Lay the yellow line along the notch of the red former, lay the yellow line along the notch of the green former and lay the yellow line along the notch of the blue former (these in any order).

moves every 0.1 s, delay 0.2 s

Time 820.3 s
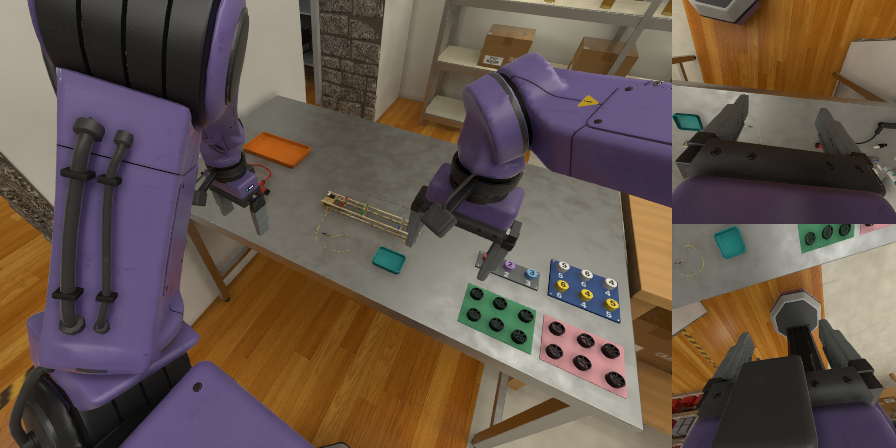C548 R535588320500600500584500446094e576520248 L446621367500600500416500554094e470513306

hold
R501500499 L501500500500501500500
R503500497 L504501502500503501500
R508500495 L511504506499509504500
R513500492 L521508511498517507492
R519500489 L531511517497525511500
R523500485 L540514521497531513484
R527500483 L544515524496535515500
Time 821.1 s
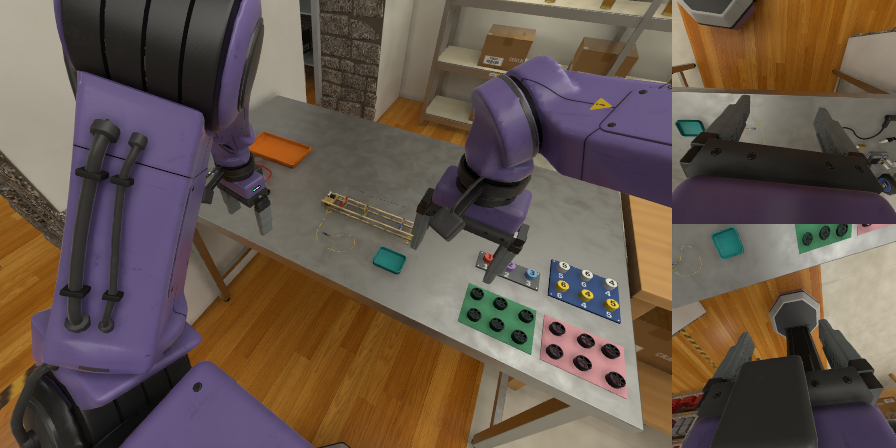C548 R539588318500600500584500446094e579519245 L451622369494600499424497565086e476516308

R529500481 L546516525496536515484
R531500479e519497475 L545516526496536515500e522525512
R533499478e518497473 L545517527496536515484e515524514
R533499478 L544520527497537514500e513526516
R533500478 L542526526497537514486e514531516
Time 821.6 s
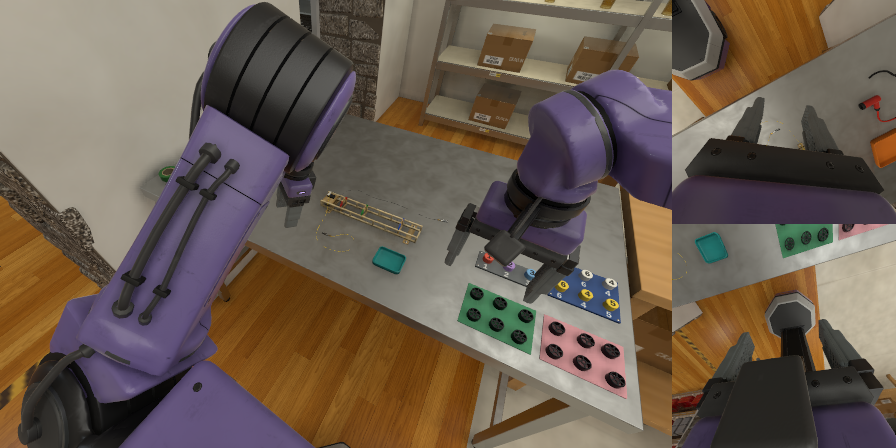C548 R551588310500600500584500446094e588518234 L470629380471596501471490595041e487528313

R531500479 L535534522497537515500e515534515
R529500481 L525542518497536515500e514536515
R525499483 L514545512497531512500e513534512
R521500486 L506545506498523509500e512531508
R515500489 L501535502499514505500
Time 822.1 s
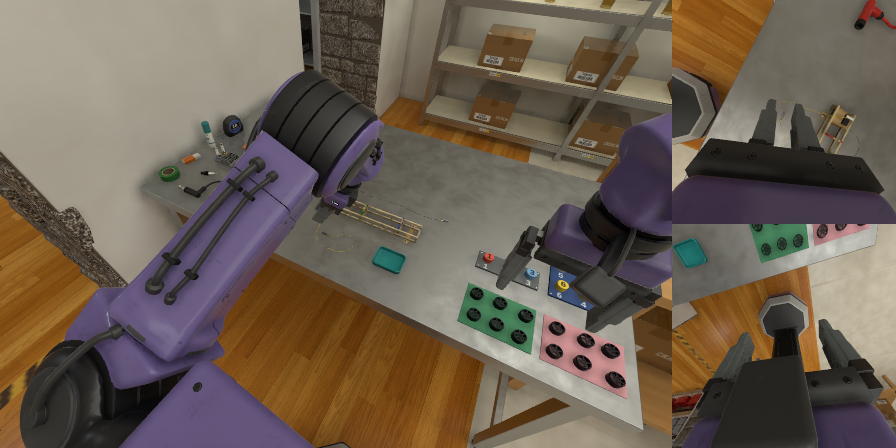C548 R565588301500600500584501446094e595519223 L486643391454587517528497596024e493543320

R510500493 L499523500
R506500495 L499511500
hold
hold
hold
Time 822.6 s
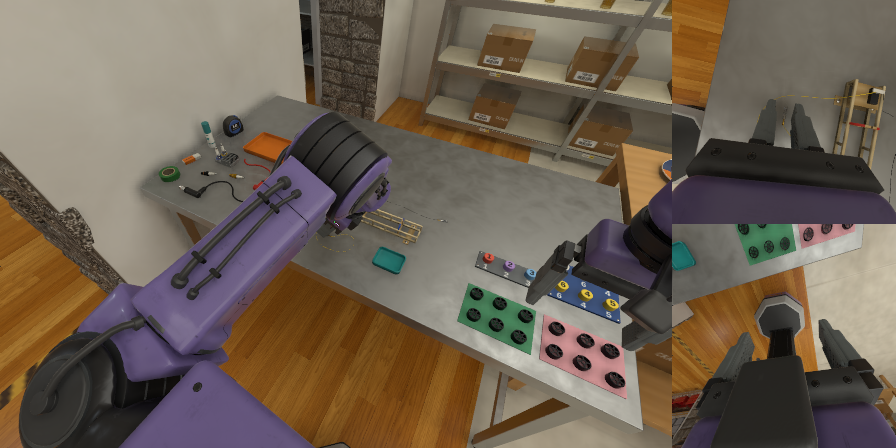C548 R571588297500600500584500446094e598520219 L487656392452585523544500590024e496550322

L499500501500500500496
L500502501
L500504502500500500496
L501506502
L501506502501501500500
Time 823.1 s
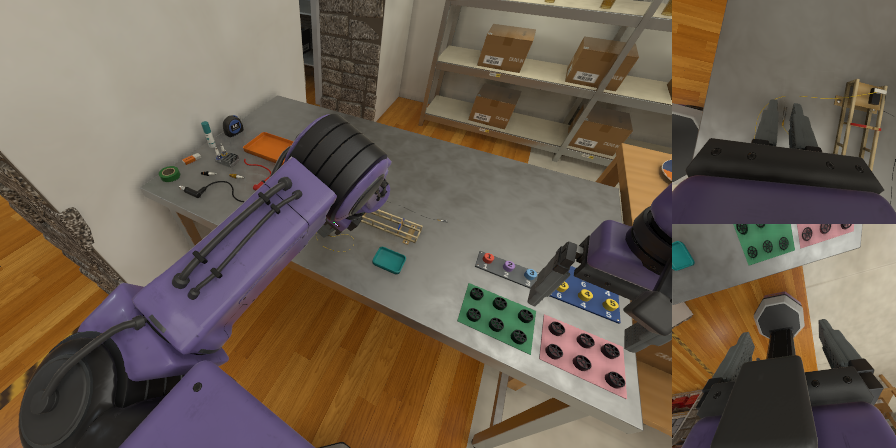C548 R571588297500600500584500446094e598520219 L487657392452585523544500590016e496551322

L501506501
L500505500
L500505500
L500505500
L500506500
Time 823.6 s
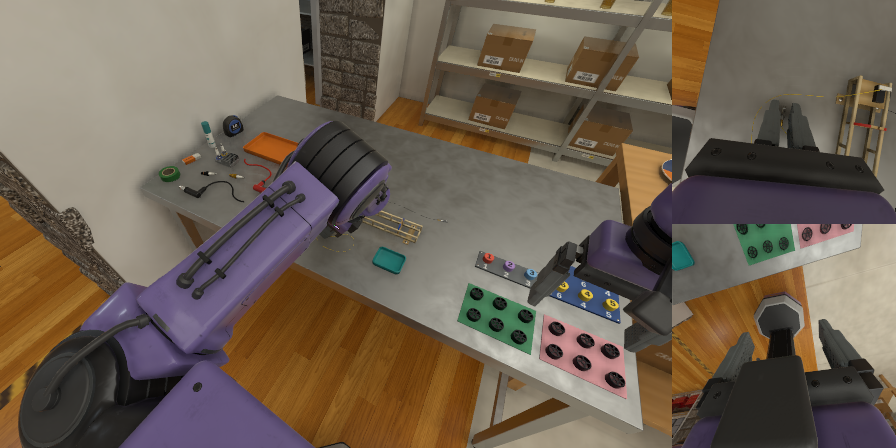C548 R571588297500600500584500446094e598520219 L487659393453585524545500589016e496553323

L500506500
L500500500
hold
hold
hold
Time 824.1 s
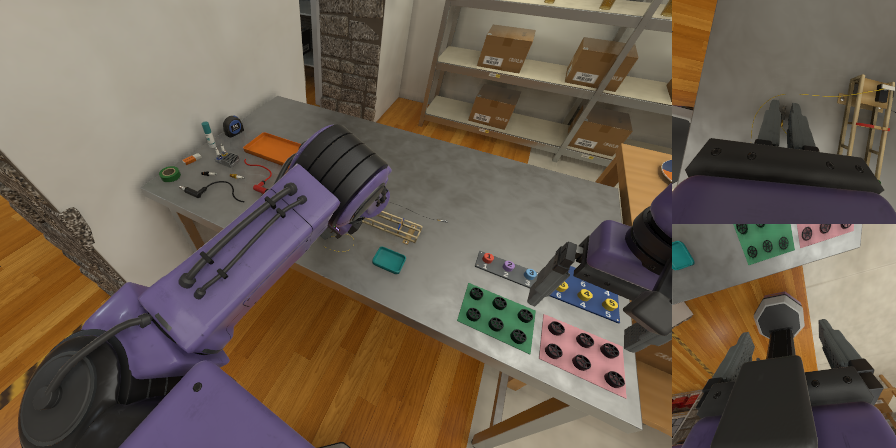C548 R571588297500600500584500446094e598520219 L487660393453585524545500589016e496554323

hold
hold
hold
L500499500500500500484
hold
hold
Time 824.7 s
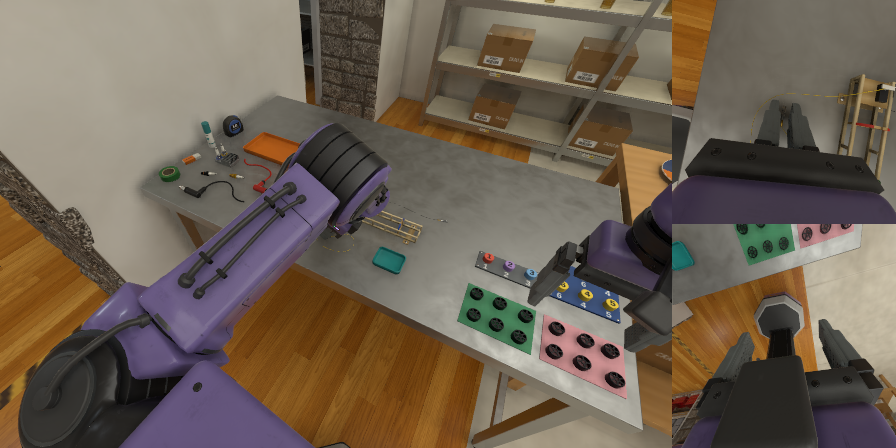C548 R571588297500600500584500446094e598520219 L487660393453585524545500589003e496554323

hold
hold
hold
L500498500
L501495500
L503487499
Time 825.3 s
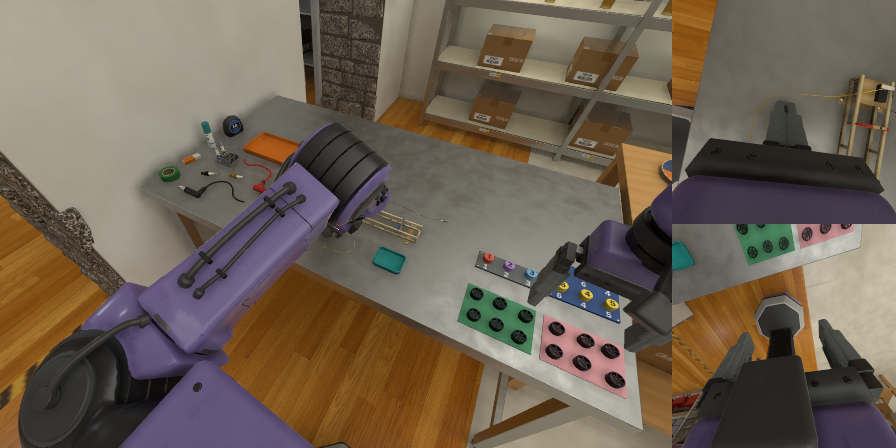C548 R571588297500600500584500446094e598520219 L487659393453585524545500589004e496553323

L506477499500501500500
L510463500499509500500e492468490
L517452500499519500500e488458486
L529448500500528500500e486454482
L543450498500533500500e486459481
